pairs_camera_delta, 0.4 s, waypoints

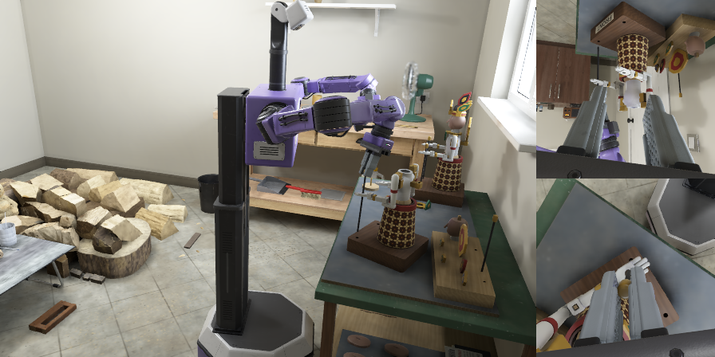R 319 -21 1397, -31 93 20, -44 -33 84, 12. L 427 -237 1779, -3 86 -51, 98 -6 -17, 36. Base. Camera 750, 3 -94 -34

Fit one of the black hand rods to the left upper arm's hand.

R: position x=-2 y=+31 z=+12 rotation rx=+0.1 ry=+0.1 rz=-0.2 grip=-12 | base forward=+0 left=+0 turn_left=+0.0
